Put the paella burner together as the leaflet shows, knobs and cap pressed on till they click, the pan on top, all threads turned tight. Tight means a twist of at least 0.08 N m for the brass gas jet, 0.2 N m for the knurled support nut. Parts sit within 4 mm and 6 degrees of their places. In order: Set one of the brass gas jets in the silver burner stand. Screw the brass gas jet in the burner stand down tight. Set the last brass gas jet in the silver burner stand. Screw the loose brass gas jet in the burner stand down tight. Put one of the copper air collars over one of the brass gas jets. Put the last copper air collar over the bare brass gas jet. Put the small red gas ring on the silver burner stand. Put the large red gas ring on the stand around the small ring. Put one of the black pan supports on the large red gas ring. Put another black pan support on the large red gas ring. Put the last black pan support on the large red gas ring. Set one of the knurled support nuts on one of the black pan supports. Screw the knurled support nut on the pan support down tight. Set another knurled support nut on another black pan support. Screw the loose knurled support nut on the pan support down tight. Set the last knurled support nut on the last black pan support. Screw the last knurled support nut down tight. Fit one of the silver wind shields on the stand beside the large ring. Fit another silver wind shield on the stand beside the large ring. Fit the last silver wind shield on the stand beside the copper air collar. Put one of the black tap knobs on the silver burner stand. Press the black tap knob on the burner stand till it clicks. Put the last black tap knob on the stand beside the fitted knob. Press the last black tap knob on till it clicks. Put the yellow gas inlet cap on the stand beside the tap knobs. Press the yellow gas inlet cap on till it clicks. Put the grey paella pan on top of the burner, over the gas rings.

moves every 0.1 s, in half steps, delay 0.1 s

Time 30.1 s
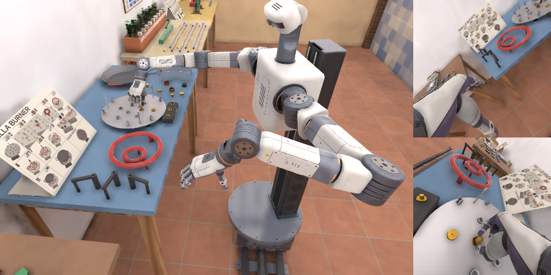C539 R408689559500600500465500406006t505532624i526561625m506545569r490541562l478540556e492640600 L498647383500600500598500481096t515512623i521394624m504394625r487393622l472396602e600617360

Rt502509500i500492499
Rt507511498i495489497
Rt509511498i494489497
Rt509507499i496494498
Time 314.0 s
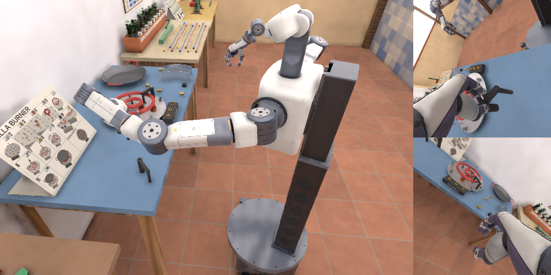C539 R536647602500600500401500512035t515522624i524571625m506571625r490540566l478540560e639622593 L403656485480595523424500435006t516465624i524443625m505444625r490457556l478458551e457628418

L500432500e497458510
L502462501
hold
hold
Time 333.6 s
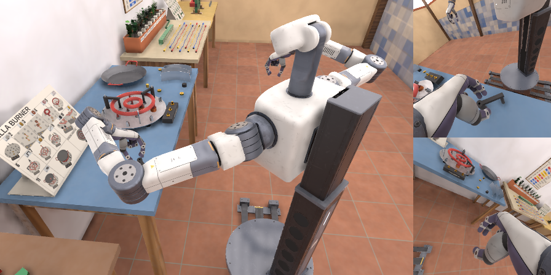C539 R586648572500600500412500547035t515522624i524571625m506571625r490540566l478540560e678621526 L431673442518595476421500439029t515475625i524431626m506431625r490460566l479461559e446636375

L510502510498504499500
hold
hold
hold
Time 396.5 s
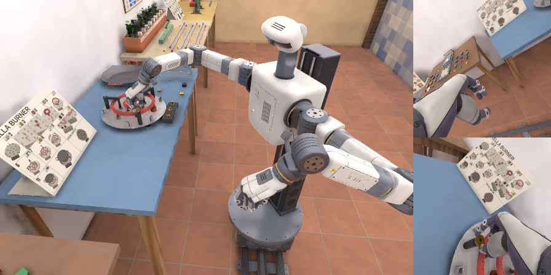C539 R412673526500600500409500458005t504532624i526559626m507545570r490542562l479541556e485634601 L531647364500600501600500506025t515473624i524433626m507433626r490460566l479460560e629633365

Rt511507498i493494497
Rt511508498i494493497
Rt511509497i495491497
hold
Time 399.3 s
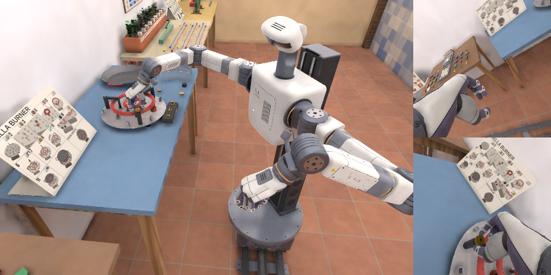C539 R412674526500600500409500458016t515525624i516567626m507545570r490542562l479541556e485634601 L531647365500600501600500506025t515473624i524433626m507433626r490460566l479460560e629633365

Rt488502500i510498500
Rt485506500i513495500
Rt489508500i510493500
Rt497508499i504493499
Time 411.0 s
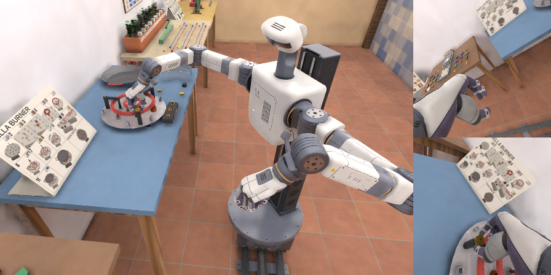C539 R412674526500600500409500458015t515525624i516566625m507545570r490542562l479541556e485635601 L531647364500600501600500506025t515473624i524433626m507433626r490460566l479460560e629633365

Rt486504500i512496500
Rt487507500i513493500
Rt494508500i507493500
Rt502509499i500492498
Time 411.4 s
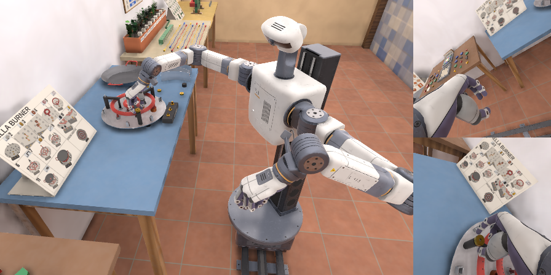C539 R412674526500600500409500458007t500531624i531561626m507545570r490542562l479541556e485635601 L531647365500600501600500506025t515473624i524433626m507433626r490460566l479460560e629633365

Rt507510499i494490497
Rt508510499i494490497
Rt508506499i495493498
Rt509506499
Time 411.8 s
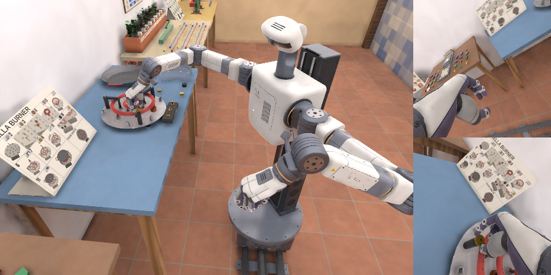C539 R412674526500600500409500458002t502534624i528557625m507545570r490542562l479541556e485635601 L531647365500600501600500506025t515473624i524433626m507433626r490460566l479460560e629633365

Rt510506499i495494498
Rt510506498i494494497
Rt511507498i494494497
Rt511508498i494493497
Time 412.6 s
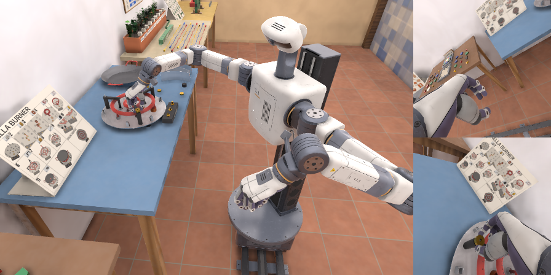C539 R412674526500600500409500458011t514528624i516563626m507545570r490542562l479541556e485635601 L531647364500600501600500506025t515473624i524433626m507433626r490460566l479460560e629633365

Rt501496500i499505500
Rt499497500i501504500
R500500500t494499500i507502500
Rt488503500i512497500
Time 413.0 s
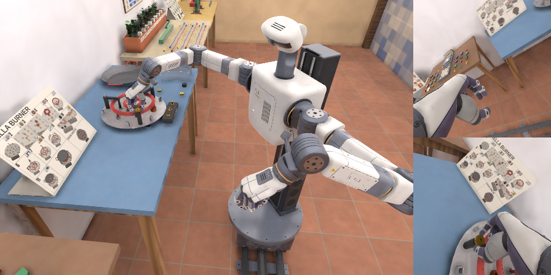C539 R412674526500600500409500458016t513525624i518567625m507545570r490542562l479541556e485635601 L531647365500600501600500506025t515473624i524433626m507433626r490460566l479460560e629633365

Rt486506500i513494500
Rt490508500i508493500
Rt498508499i502492499
Rt505510499i496490498
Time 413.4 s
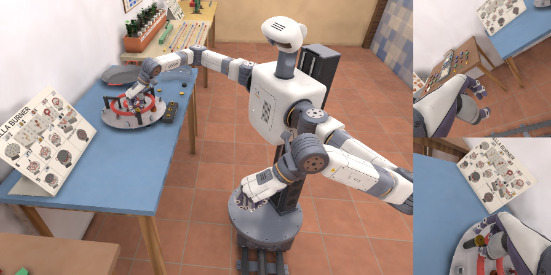C539 R412674526500600500409500458007t500531624i530561625m507545570r490542562l479541556e485635601 L531647365500600501600500506025t515473624i524433626m507433626r490460566l479460560e629633365

Rt508510499i494490498
Rt509507500i495493498
Rt509506499
Rt510506499i496494497
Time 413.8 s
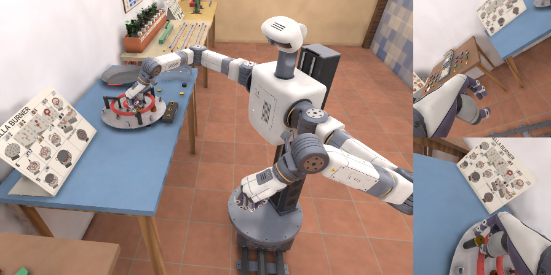C539 R412674526500600500409500458003t502534624i527558626m507545570r490542562l479541556e485635601 L531647364500600501600500506025t515473624i524433626m507433626r490460566l479460560e629633365

Rt511506498i495494497
Rt511507498i494494497
Rt511507498i493493497
Rt511509498i494492497
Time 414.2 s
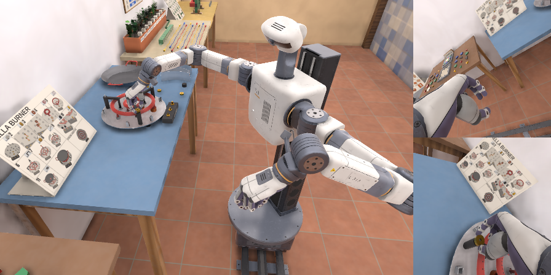C539 R412674526500600500409500458008t507530624i522561626m507545570r490542562l479541556e485635601 L531647365500600501600500506025t515473624i524433626m507433626r490460566l479460560e629633365

Rt510510497i495491497
Rt509511497
Rt505500500i498501500
Rt502497500i499504500
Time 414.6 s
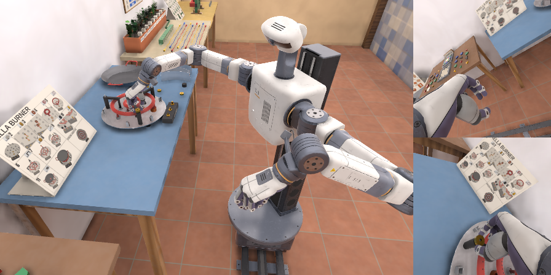C539 R412674526500600500409500458011t514528624i516563626m507545570r490542562l479541556e485635601 L531647365500600501600500506025t515473624i524433626m507433626r490460566l479460560e629633365

Rt501497500i500504500
Rt496498499i504503499
Rt490501500i510499500
Rt486505500i513495500
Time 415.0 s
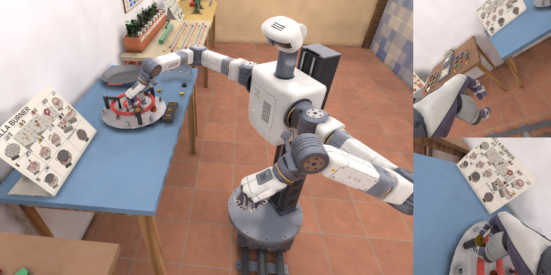C539 R412674526500600500409500458016t511525624i520567625m507545570r490542562l479541556e485635601 L531647365500600501600500506025t515473624i524433626m507433626r490460566l479460560e629633365

Rt488507500i512493500
Rt495508499i505493499
Rt503509499i498491498
Rt508510499i494490498
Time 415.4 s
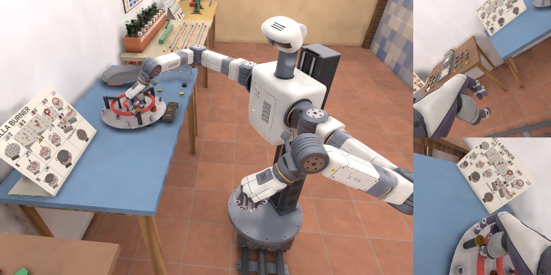C539 R412674526500600500409500458003t501533624i530558625m507545570r490542562l479541556e485635601 L531647365500600501600500506025t515473624i524433626m507433626r490460566l479460560e629633365

Rt509507500
Ri495493498
Rt509506499i495494497
Rt510506499i495494497
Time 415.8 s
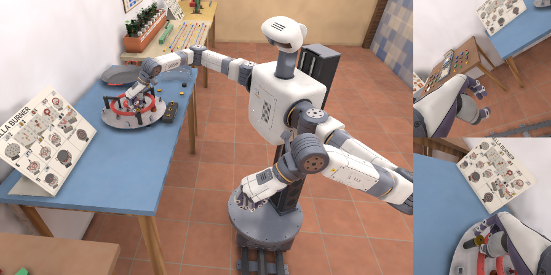C539 R412674526500600500409500458003t503533624i527558626m507545570r490542562l479541556e485635601 L531647365500600501600500506025t515473624i524433626m507433626r490460566l479460560e629633365

R500502500t511507498i495494497
Rt511507498i494493497
Rt512508497i494493497
Rt511509497i494492497
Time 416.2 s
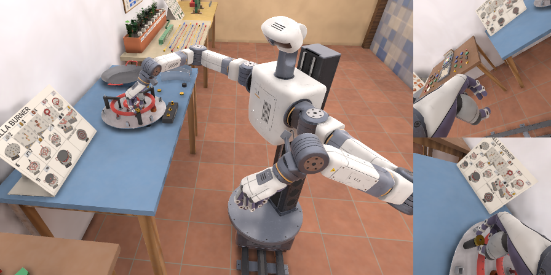C539 R412674526500600500409500458009t509529624i521562626m507545570r490542562l479541556e485635601 L531647365500600501600500506025t515473624i524433626m507433626r490460566l479460560e629633365

Rt509510497
Rt504501500i497500500
Rt503498500i499503500
Rt502497500i500505500
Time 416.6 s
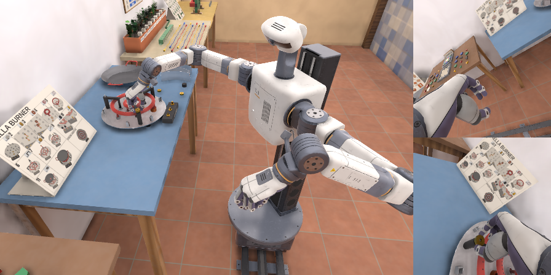C539 R412674526500600500409500458013t514527624i515564626m507545570r490542562l479541556e485635601 L531647365500600501600500506025t515473624i524433626m507433626r490460566l479460560e629633365

Rt499497500i502503500
Rt492500500i507501500
Rt487503500i512496500
Rt486507500i513493500
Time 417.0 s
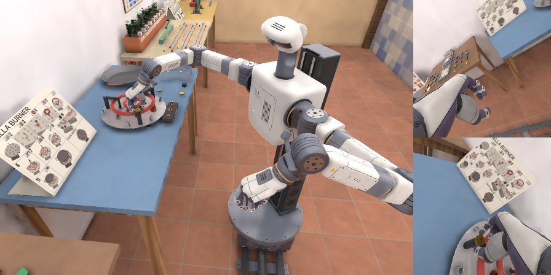C539 R412674526500600500409500458016t510525624i520567626m507545570r490542562l479541556e485635601 L531647365500600501600500506025t515473624i524433626m507433626r490460566l479460560e629633365

Rt492508499i508493499
Rt500509499i501492498
Rt506510499i495490498
Rt508510499i494490498
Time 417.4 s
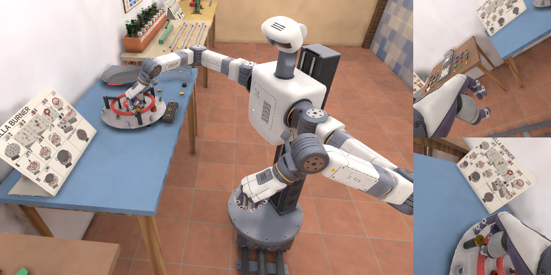C539 R412674526500600500409500458002t501534624i529557625m507545570r490542562l479541556e485635601 L531647365500600501600500506025t515473624i524433626m507433626r490460566l479460560e629633365

Rt509506500i495493499
Ri495494498
Rt510506499i495494497
Rt511506498i495494497
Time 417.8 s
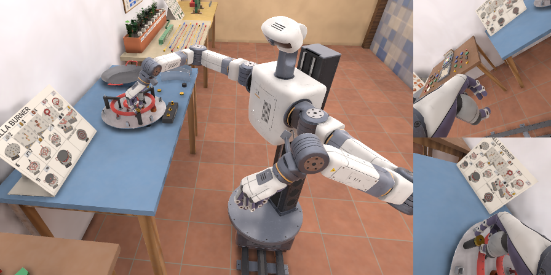C539 R412674526500600500409500458004t503533625i526558626m507545570r490542562l479541556e485635601 L531647365500600501600500506025t515473624i524433626m507433626r490460566l479460560e629633365

Rt511507498i494494497
Rt511508498i494493497
Rt511509498i494492497
Rt510510497i496491497
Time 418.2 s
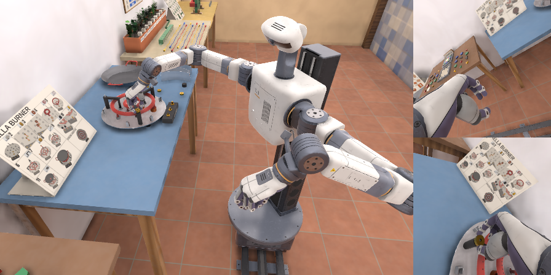C539 R412674526500600500409500458010t509529625i519562626m507545570r490542562l479541556e485635601 L531647364500600501600500506025t515473624i524433626m507433626r490460566l479460560e629633365

Rt509511497
Rt503500499i498502499
Rt502497500i499505500
Rt500497500i500504500
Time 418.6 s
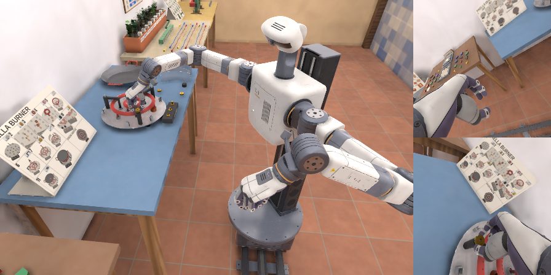C539 R412674526500600500409500458012t514527624i515564625m507545570r490542562l479541556e485635601 L531647365500600501600500506025t515473624i524433626m507433626r490460566l479460560e629633365

Rt495498500i505502500
Rt489502500i511498500
Rt486506500i514495500
Rt489508500i510493500
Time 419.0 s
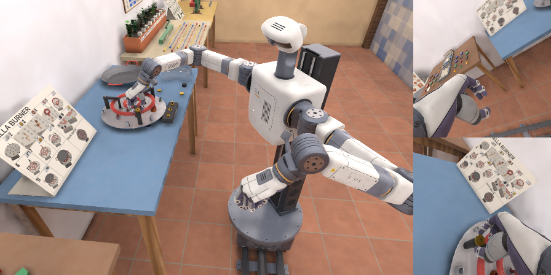C539 R412674526500600500409500458013t505527625i526565626m507545570r490542562l479541556e485635601 L531647365500600501600500506025t515473624i524433626m507433626r490460566l479460560e629633365

Rt496508499i503492499
Rt504509499i497491498
Rt508510499i494490498
Rt509507499
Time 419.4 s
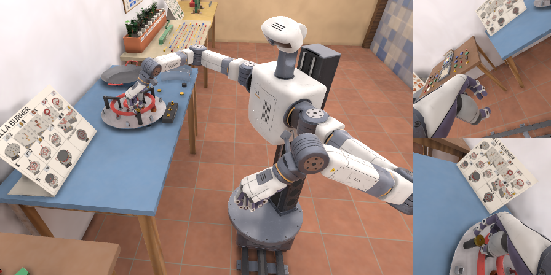C539 R412674526500600500409500458002t501534624i529557625m507545570r490542562l479541556e485635601 L531647365500600501600500506025t515473624i524433626m507433626r490460566l479460560e629633365

Rt509506499i495493498
Rt510506499i496494497
Rt510506499i495494497
Rt511507498i495494497
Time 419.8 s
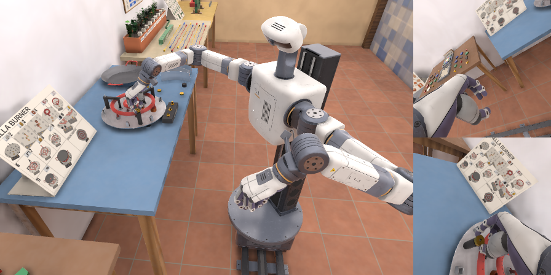C539 R412674526500600500409500458004t503532624i526558626m507545570r490542562l479541556e485635601 L531647365500600501600500506025t515473624i524433626m507433626r490460566l479460560e629633365

Rt512507498i494493497
Rt512508498i494493497
Rt511509497i495492497
Rt509511497
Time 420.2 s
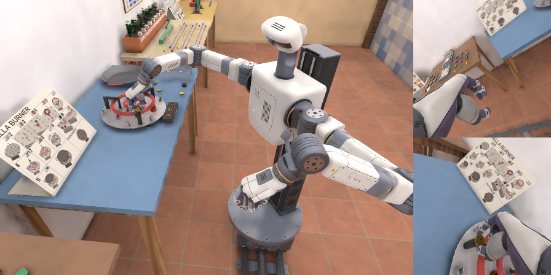C539 R412674526500600500409500458010t510529625i519562626m507545570r490542562l479541556e485635601 L531647364500600501600500506025t515473624i524433626m507433626r490460566l479460560e629633365

Rt504500500i497500500
Rt502498500i498503500
Rt501496500i499504500
Rt497498499i503503499
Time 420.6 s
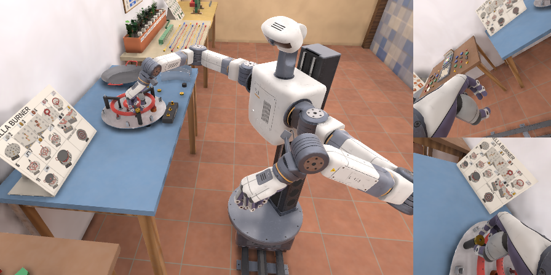C539 R412674526500600500409500458014t515526625i515565626m507545570r490542562l479541556e485635601 L531647364500600501600500506025t515473624i524433626m507433626r490460566l479460560e629633365

Rt491500500i508500500
Rt487504500i513496500
Rt487507500i512494500
Rt494508499i507493499
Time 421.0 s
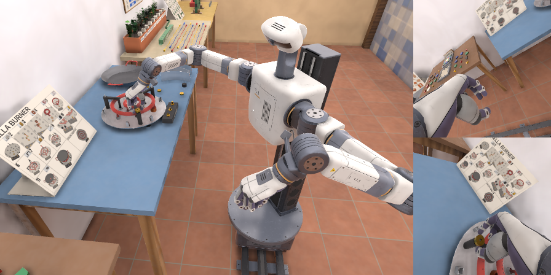C539 R412674526500600500409500458013t504527625i526564626m507545570r490542562l479541556e485635601 L531647365500600501600500506025t515473624i524433626m507433626r490460566l479460560e629633365

Rt501509500i499492499
Rt507510499i495490498
Rt508510499i494490498
Rt509506499i496493498
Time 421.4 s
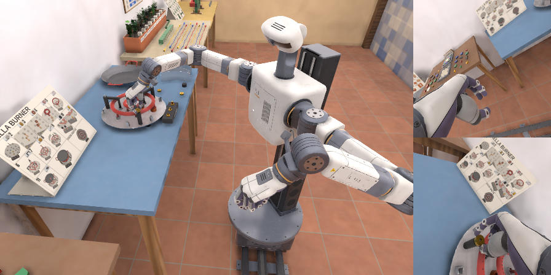C539 R412674526500600500409500458002t502534624i528557625m507545570r490542562l479541556e485635601 L531647365500600501600500506025t515473624i524433626m507433626r490460566l479460560e629633365

Rt509506499i496494497
Rt510506499i495494497
Rt510506498i494494497
Rt511507498i494494497
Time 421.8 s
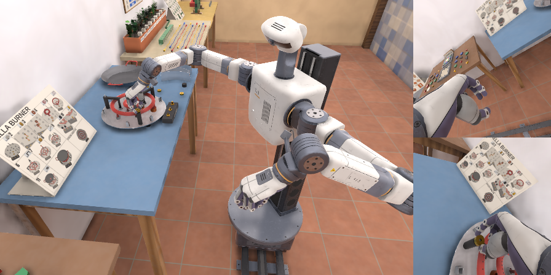C539 R412674526500600500409500458005t504532624i525559625m507545570r490542562l479541556e485635601 L531647365500600501600500506025t515473624i524433626m507433626r490460566l479460560e629633365

Rt511508498i494493497
Rt511509497i495492497
Rt510510497i496491497
hold
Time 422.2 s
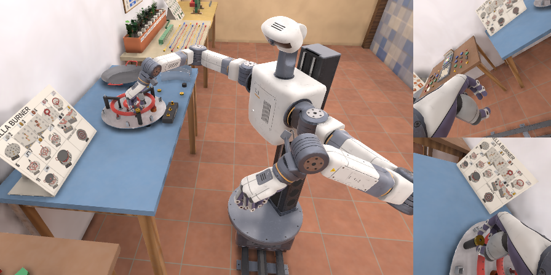C539 R412674526500600500409500458010t511528624i518562625m507545570r490542562l479541556e485635601 L531647365500600501600500506025t515473624i524433626m507433626r490460566l479460560e629633365

Rt503499500i498502500
Rt502496500i499505500
Rt499497500i501504500
Rt494499500i506502500
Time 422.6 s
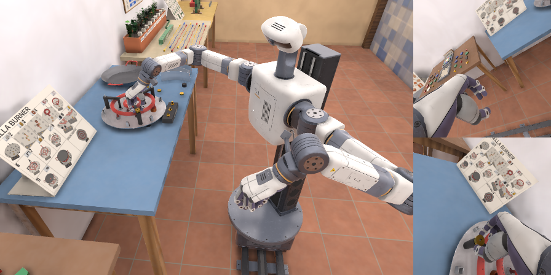C539 R412674526500600500409500458015t515526624i515566625m507545570r490542562l479541556e485635601 L531647365500600501600500506025t515473624i524433626m507433626r490460566l479460560e629633365

Rt488503500i512498500
Rt486506500i513494500
Rt490508500i509493500
Rt498508499i502492499
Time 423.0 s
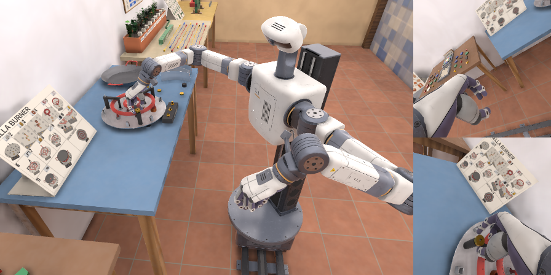C539 R412674526500600500409500458009t500530625i530562626m507545570r490542562l479541556e485635601 L531647365500600501600500506025t515473624i524433626m507433626r490460566l479460560e629633365

Rt505510499i496490498
Rt509510498i494489497
Rt509507500i495493498
hold
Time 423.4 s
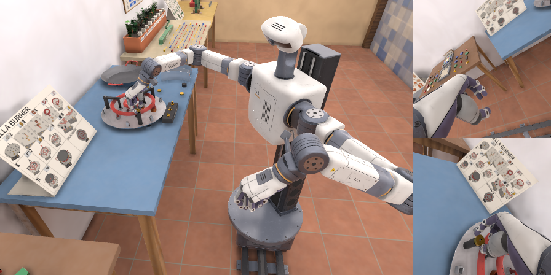C539 R412674526500600500409500458002t502534624i528557625m507545570r490542562l479541556e485635601 L531647365500600501600500506025t515473624i524433626m507433626r490460566l479460560e629633365

Rt509506499i495494497
Rt511506498i495494497
Rt512506498i494494497
Rt512507498i494493497
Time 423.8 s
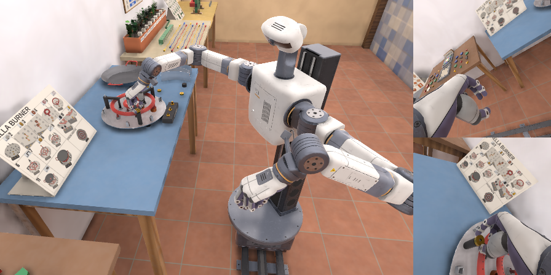C539 R412674526500600500409500458007t505531624i524560625m507545570r490542562l479541556e485635601 L531647365500600501600500506025t515473624i524433626m507433626r490460566l479460560e629633365

Rt511509498i494492497
Rt510510497i495491497
Ri497491497
Rt504500500i498501500
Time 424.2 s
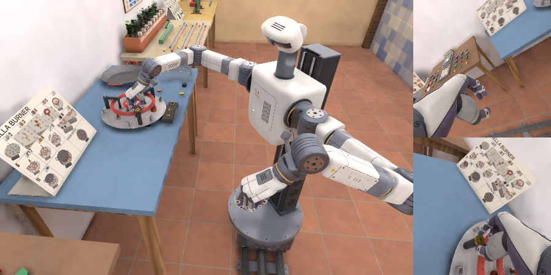C539 R412674526500600500409500458011t513528625i516563626m507545570r490542562l479541556e485635601 L531647364500600501600500506025t515473624i524433626m507433626r490460566l479460560e629633365

Rt502497500i499504500
Ri500504500
Rt496498499i504503499
Rt490501500i510499500
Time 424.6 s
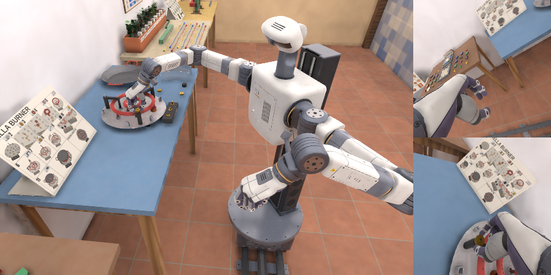C539 R412674526500600500409500458016t514525624i516566625m507545570r490542562l479541556e485635601 L531647364500600501600500506025t515473624i524433626m507433626r490460566l479460560e629633365

Rt486505500i513495500
Rt488507500i512493500
Rt495508499i505493499
Rt503509499i498491498
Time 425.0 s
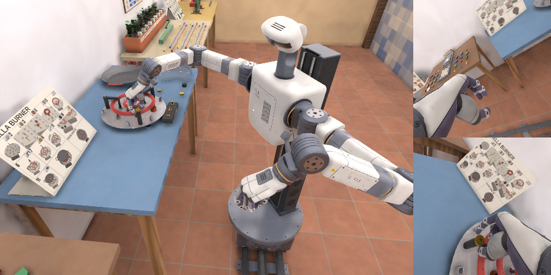C539 R412674526500600500409500458006t500531624i531560625m507545570r490542562l479541556e485635601 L531647365500600501600500506025t515473624i524433626m507433626r490460566l479460560e629633365

Rt508510499i494490498
Rt509507500
hold
Rt509506499i496494497
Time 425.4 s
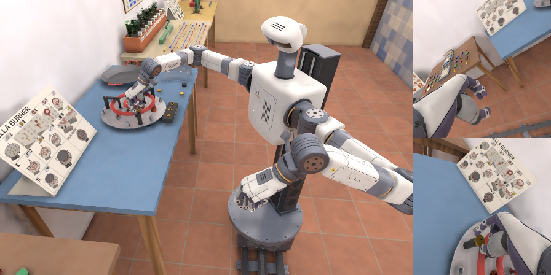C539 R412674526500600500409500458003t503533624i528557625m507545570r490542562l479541556e485635601 L531647365500600501600500506025t515473624i524433626m507433626r490460566l479460560e629633365

Rt510506498i495494497
Rt511506498i494494497
Rt511507498i493494497
Rt512508498i494493497
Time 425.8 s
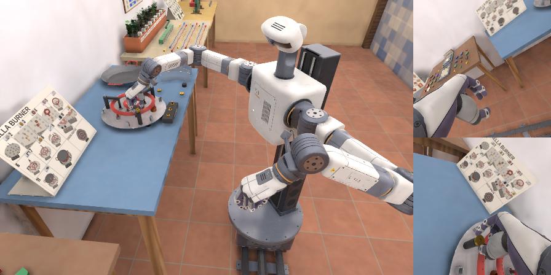C539 R412674526500600500409500458007t506530624i524560625m507545570r490542562l479541556e485635601 L531647365500600501600500506025t515473624i524433626m507433626r490460566l479460560e629633365

Ri495492497
Rt509511497i496491497
Rt505501500i497500500
Rt503498499i498503500
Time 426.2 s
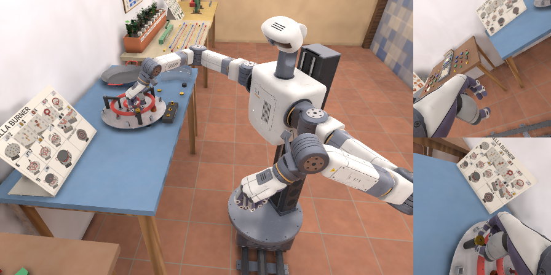C539 R412674526500600500409500458011t513528625i516563625m507545570r490542562l479541556e485635601 L531647365500600501600500506025t515473624i524433626m507433626r490460566l479460560e629633365

Rt502496499i500504500
Rt498497500i502503500
Rt492500500i507501500
Rt487504500i512497500
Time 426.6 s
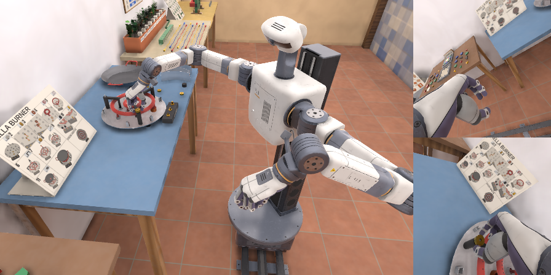C539 R412674526500600500409500458017t514524624i517567626m507545570r490542562l479541556e485635601 L531647365500600501600500506025t515473624i524433626m507433626r490460566l479460560e629633365

Rt486507500i513494500
Rt492508500i508493500
Rt500509500i501492499
Rt506510499i495490498
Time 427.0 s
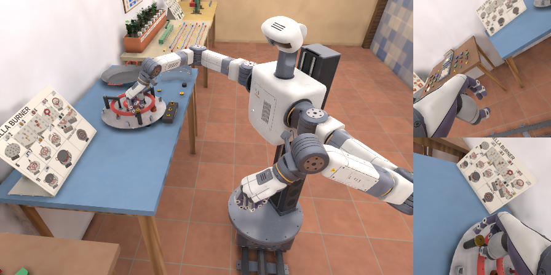C539 R412674526500600500409500458006t500532624i530560626m507545570r490542562l479541556e485635601 L531647365500600501600500506025t515473624i524433626m507433626r490460566l479460560e629633365

Rt508510499i494490497
Rt509506499i495493498
Rt509506499
Rt510506499i496494497
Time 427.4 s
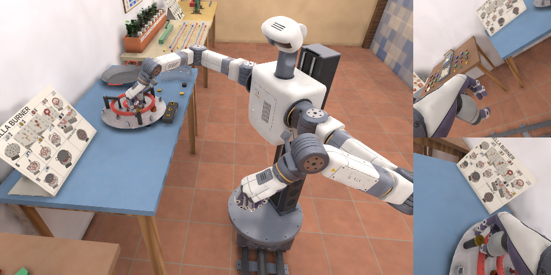C539 R412674526500600500409500458003t502534624i527558626m507545570r490542562l479541556e485635601 L531647365500600501600500506025t515473624i524433626m507433626r490460566l479460560e629633365

Rt511506499i495494497
Rt511507498i494494497
Rt512508498i494493497
Rt511509497i494492497
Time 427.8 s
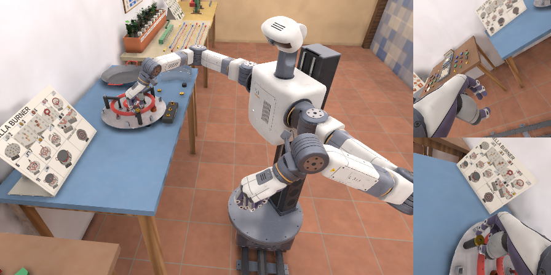C539 R412674526500600500409500458008t507530624i522561626m507545570r490542562l479541556e485635601 L531647365500600501600500506025t515473624i524433626m507433626r490460566l479460560e629633365

Rt510510497i495491497
hold
Rt503500500i498501500
Rt502497500i500504500
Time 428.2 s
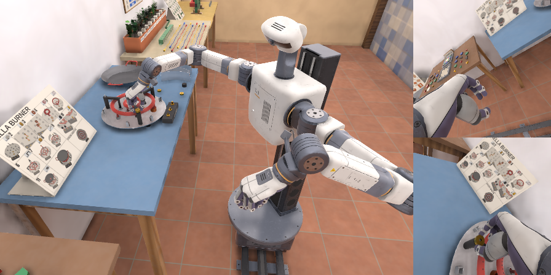C539 R412674526500600500409500458011t514528625i515563626m507545570r490542562l479541556e485635601 L531647365500600501600500506025t515473624i524433626m507433626r490460566l479460560e629633365

Rt500497500i501504500
Rt495498499i505502499
Rt489502500i510499500
Rt486506500i513495500
